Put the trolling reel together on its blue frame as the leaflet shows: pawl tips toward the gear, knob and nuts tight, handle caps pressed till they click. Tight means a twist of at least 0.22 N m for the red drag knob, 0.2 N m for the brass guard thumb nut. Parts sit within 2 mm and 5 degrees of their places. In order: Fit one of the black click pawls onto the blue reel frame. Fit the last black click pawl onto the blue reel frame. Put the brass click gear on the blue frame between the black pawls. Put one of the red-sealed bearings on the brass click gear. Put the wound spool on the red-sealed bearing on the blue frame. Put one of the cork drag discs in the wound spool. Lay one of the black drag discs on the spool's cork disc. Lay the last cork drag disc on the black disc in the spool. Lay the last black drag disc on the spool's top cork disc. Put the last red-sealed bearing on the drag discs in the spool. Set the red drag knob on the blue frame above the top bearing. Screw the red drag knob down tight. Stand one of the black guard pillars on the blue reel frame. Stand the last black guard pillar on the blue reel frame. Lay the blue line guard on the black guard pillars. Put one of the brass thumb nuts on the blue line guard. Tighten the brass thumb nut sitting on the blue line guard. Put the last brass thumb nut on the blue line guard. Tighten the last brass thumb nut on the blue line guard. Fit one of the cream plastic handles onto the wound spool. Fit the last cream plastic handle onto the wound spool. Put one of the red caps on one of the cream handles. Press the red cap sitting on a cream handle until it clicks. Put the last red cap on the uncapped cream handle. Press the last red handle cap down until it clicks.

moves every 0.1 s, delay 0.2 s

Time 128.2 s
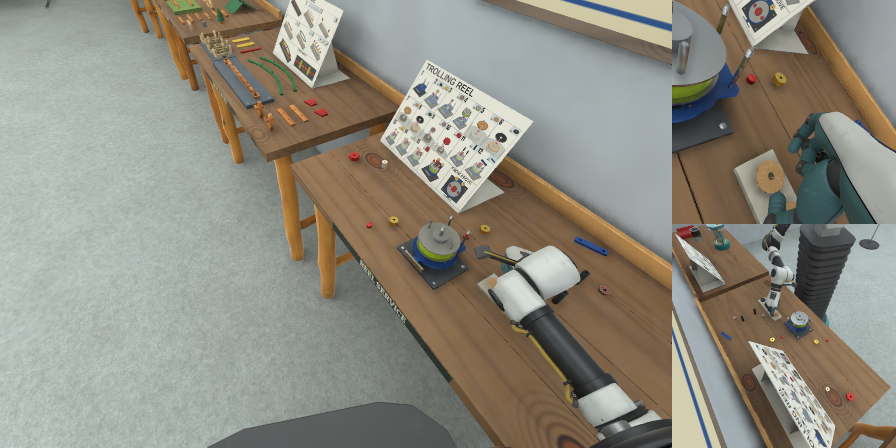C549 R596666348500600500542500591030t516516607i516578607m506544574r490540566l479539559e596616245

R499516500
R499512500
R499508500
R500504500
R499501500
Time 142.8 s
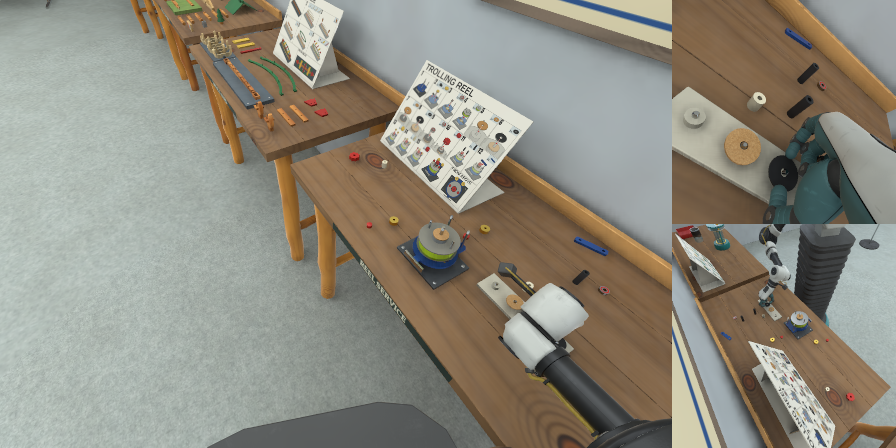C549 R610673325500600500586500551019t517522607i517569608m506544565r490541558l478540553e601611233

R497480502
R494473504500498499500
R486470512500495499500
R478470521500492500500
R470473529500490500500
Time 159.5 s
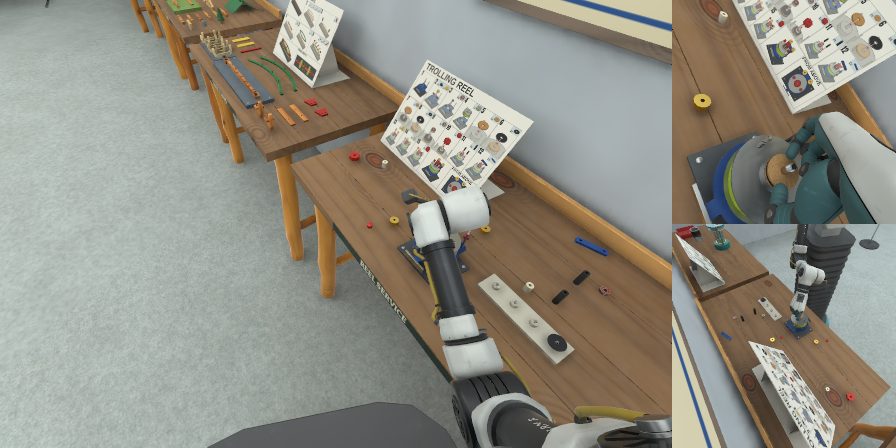C549 R563652370500600500542500591018t517524606i517569608m506545564r490542557l478541552e554629272

R499498499t500502499i500497499
R499497499t500501500i500499500
R499494499t500498500i500501500
R499490499500499499500t500496501i500503500
R499479499500496499500t499494500i499506500m500500501
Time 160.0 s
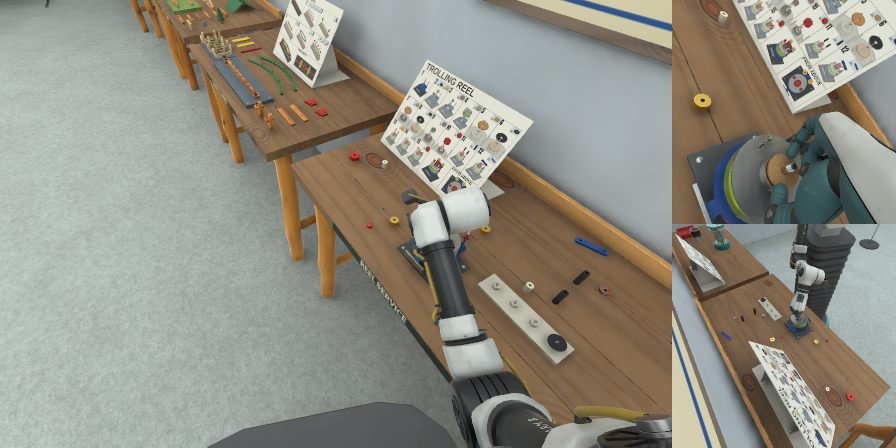C549 R563651370500600500542500591018t517524606i517570608m506545564r490542557l478541552e554629272

R501468498500493500500t499493501i499508500m500499505r500499502l500499502
R505460496500488500500t499496500i499505500m500499507r500497504l500498505
R510461493500484500500t500498500m500500506r500498506
R517471488500482500500m500500504l500500503
R522485484500481500500m500500503r500501503l500500503
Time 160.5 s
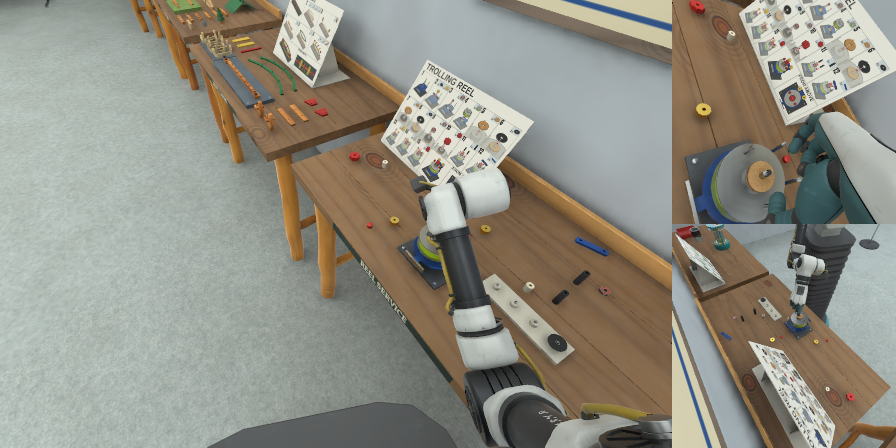C549 R565638369501600500530500595029t516516607i516578608m506543570r490540560l478539555e559627275

R524498483500481501500r500500502l501500502
R524507483500480501500r500500502
R522513484500480501500l501500501
R519515485500480501500l500500501
R518515487500481501500
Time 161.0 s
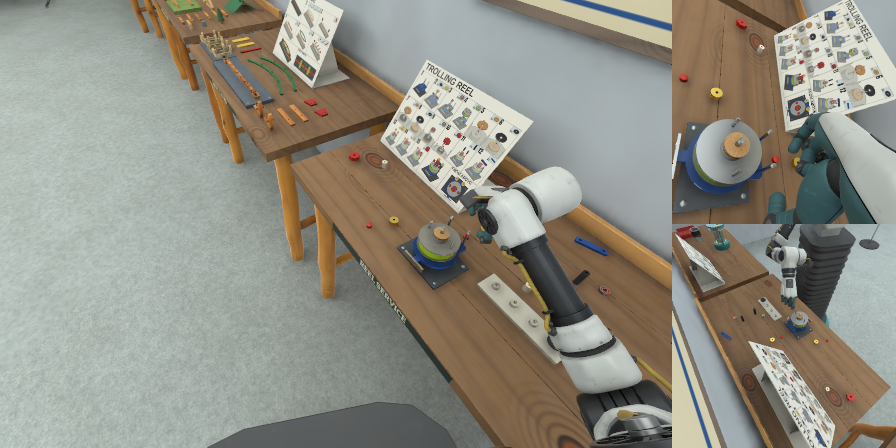C549 R577636361501600500493500600030t516516607i516578608m506544574r490540565l479539559e597611263

R517516487500481500500
R517516487500480500500
R518515486500480501500
R518514486500480501500
R517513485500481500500
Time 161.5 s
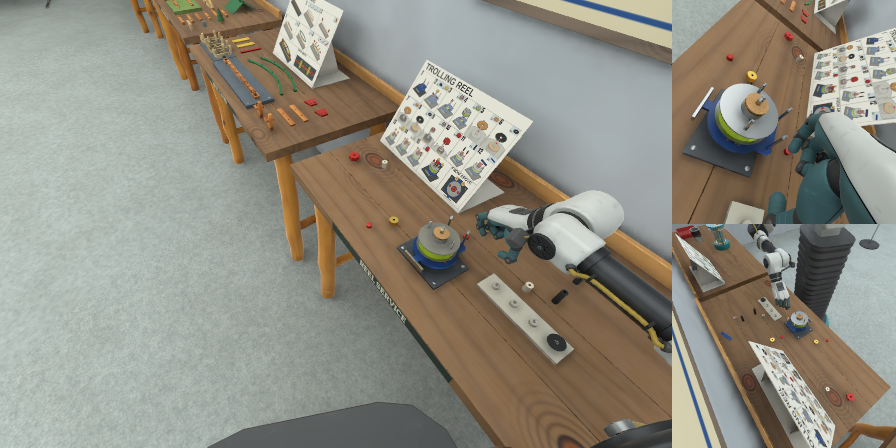C549 R586645354501600500458500591030t516516607i516578608m506544574r490540566l479539560e616587255

R516513484500481500500
R516512483500480500500
R516511482500480500500
R516510481500480500500
R515509480500481500500
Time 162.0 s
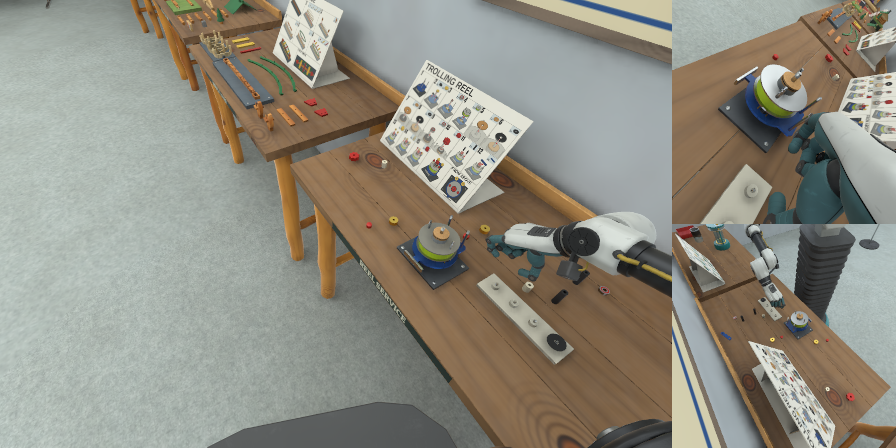C549 R596652346501600500430500571030t516516607i516578608m506544574r490540566l479539560e621571257

R515508478500480501500
R515507476499479500500
R514506474499480500500
R514505472500480500500
R515505471500480500500
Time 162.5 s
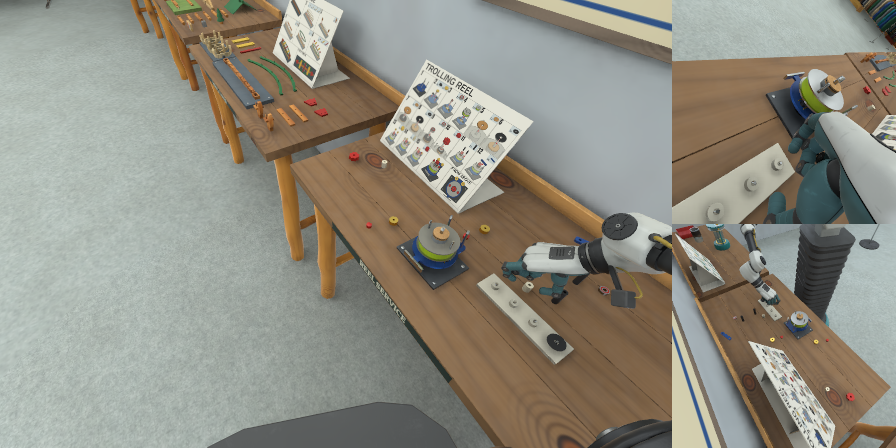C549 R604657335500600500410500543030t516516607i516578608m506544574r490540566l479539560e622569258

R516505468500480500500
R516506466499481500500
R517508466499482500500
R516510468499484500500
R511512477500489500500
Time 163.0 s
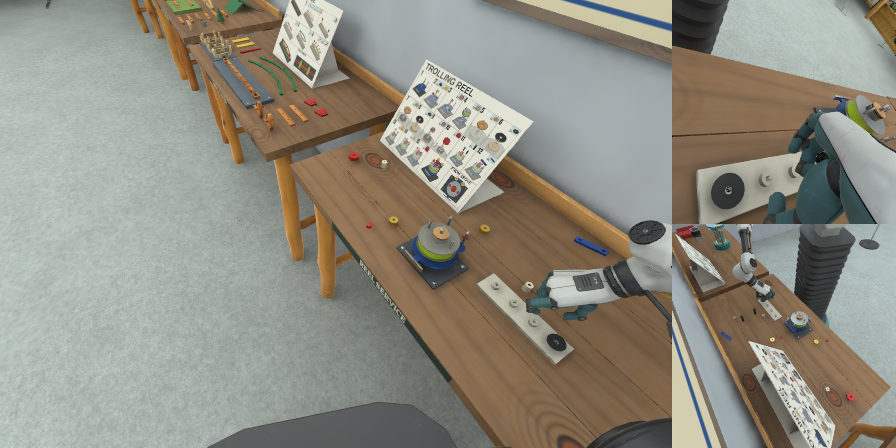C549 R613661320500600501401500510030t516516607i516578608m506544574r490540566l479539560e622566258

R505512488500494499500
R500507496
hold
hold
R498498499
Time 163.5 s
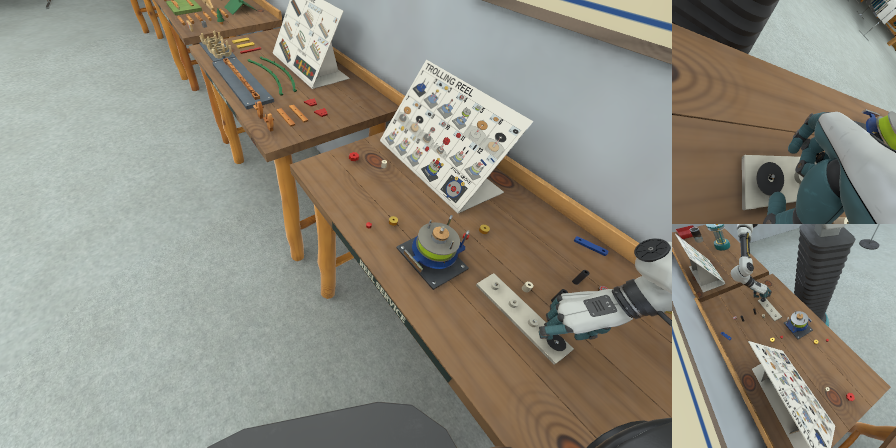C549 R616666314500600501400500499030t516516607i516578608m506544574r490540566l479539560e622571256

hold
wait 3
R498497500
hold
hold
hold
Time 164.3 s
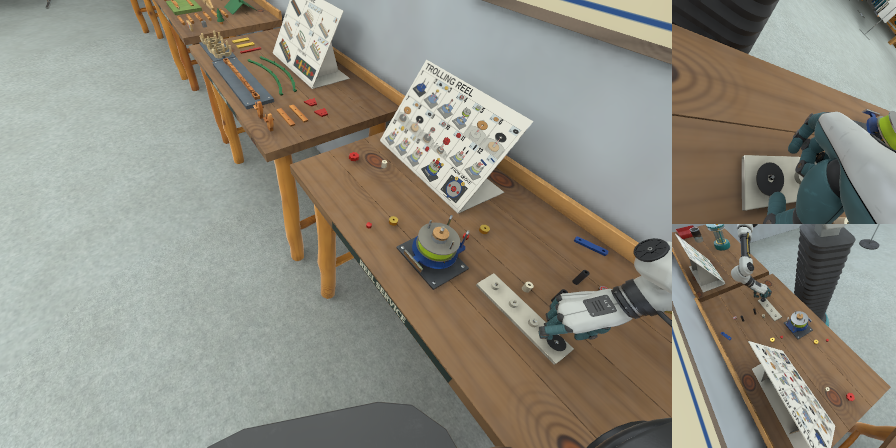C549 R616666314500600501400500499030t516516607i516578608m506544574r490540566l479539560e622571256

R500506500
R501514501
R500515501
R499511500
R498506500
R498504499
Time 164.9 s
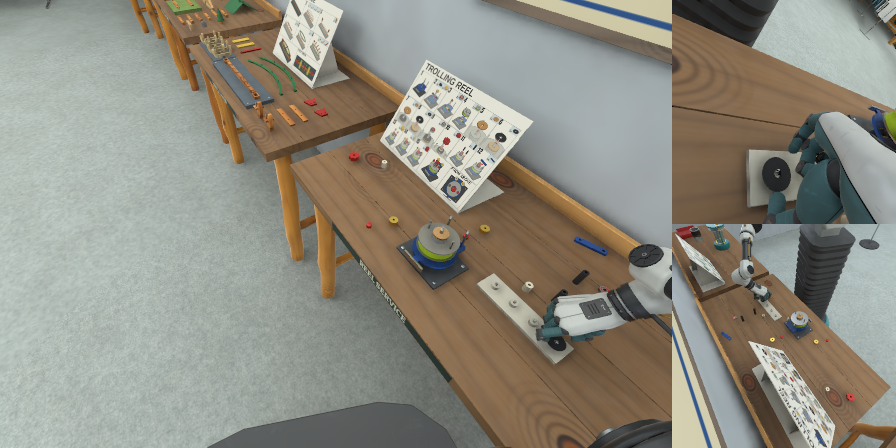C549 R616672314500600500400500499030t516516607i516578608m506544574r490540566l479539560e619582254

R499501500
hold
hold
hold
Rt501511499i501489500
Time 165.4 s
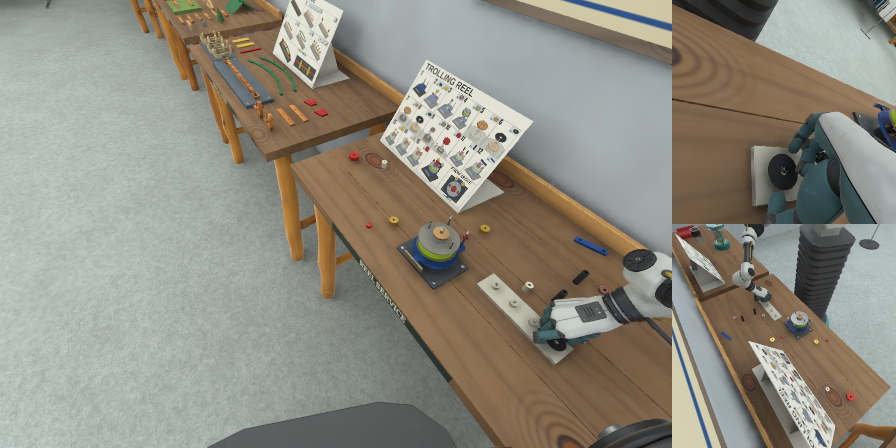C549 R616674314500600500400500499030t516516607i516578608m506544574r490540566l479539560e618584254

Rt500502499i500498499
Rt500502500i500497500
Rt500501500i500495500
Ri501495500
Ri501495500
Ri500499500
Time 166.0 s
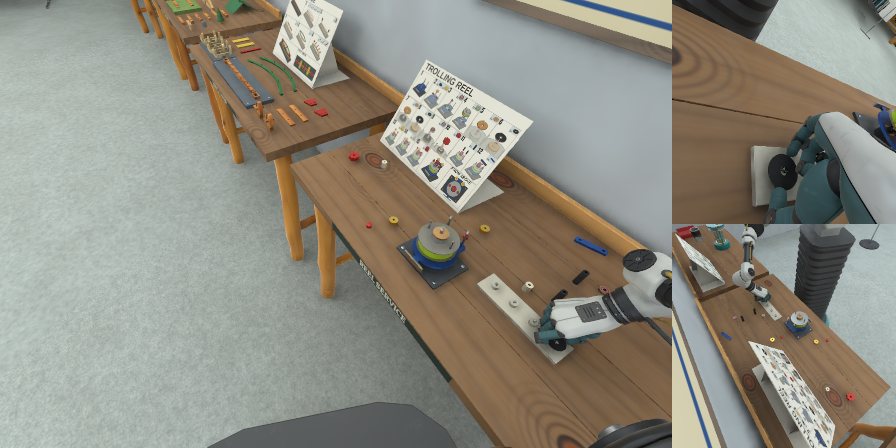C549 R616674314500600501400500499020t516522607i517570608m506544574r490540566l479539560e618584254

Rt500503499i500497499m500500499r500500499l500500499
Ri501496498m500500497r500500497l501500497
Rt501504499i501495498
Rm500500497r500500497l501500497
Rm500500497r500500497
Rm500500497l500500498
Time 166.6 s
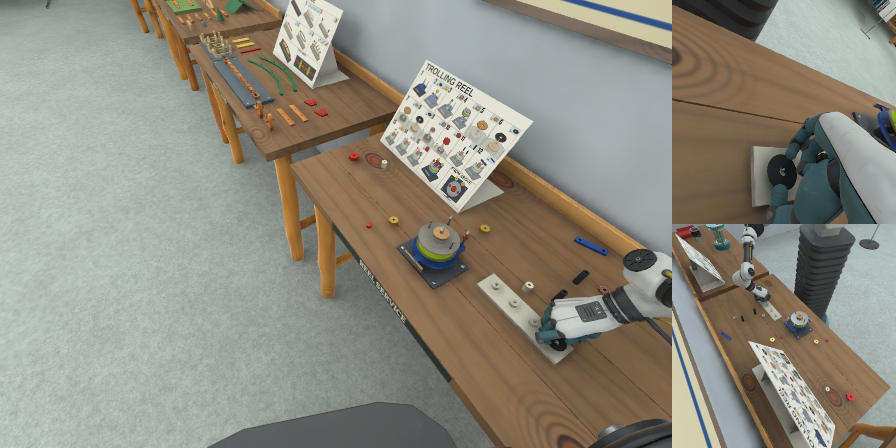C549 R616673314500600501400500499018t516523606i517568607m506544572r491540563l479539557e618584254

Rm500500497r499500497l500500498
hold
Rm500500497r500501498l500501498
R499498499
R499496499499500500500
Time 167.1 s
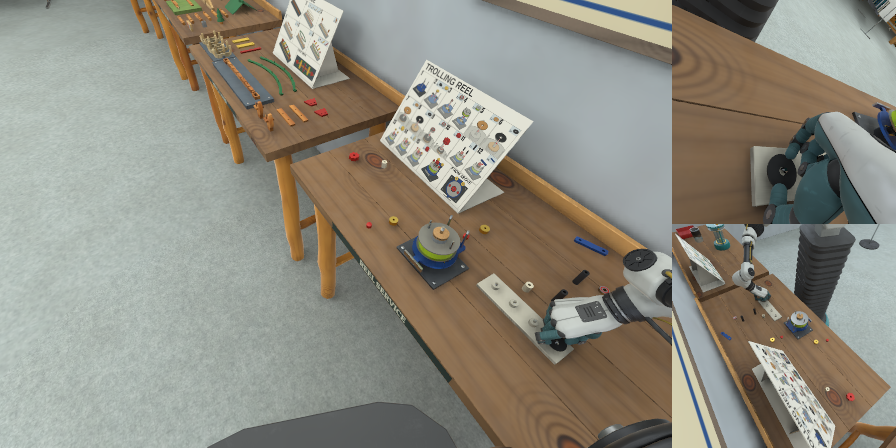C549 R617673314500600501400500499017t517524607i517568608m506544567r490540559l479539554e618584254

R499492500m500501499r499501499l500501499
R498487501500500500500
R497480501
R495474503500501500500
R487470512500503500500
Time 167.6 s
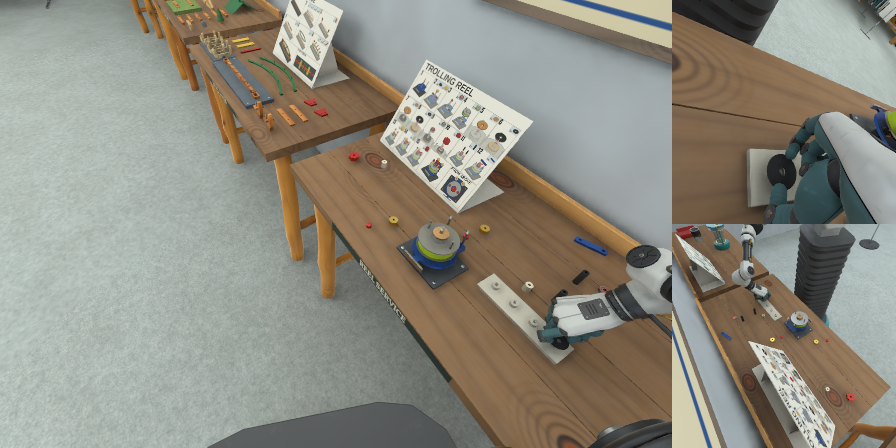C549 R616669314500600500400500499018t517524607i517568608m506545564r490542557l478541552e620578254

R477470522500504500500
R469473530500505500500
R465477535500506500500
R464481536500507500500
R463483537500507500500
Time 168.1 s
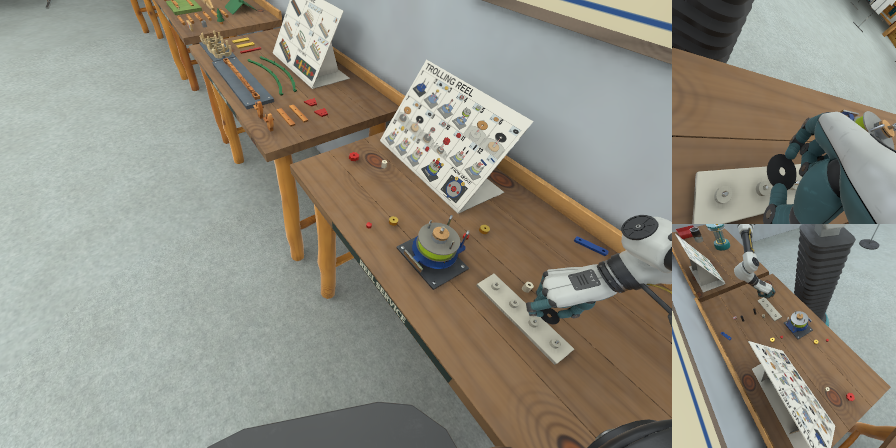C549 R607657324500600500400500506018t517524607i517568608m506545564r490542557l478541552e622568258

R463484537501507500500
R463484538501508500500
R463484538500508500500
R464485537500508500500
R463485537500507500500
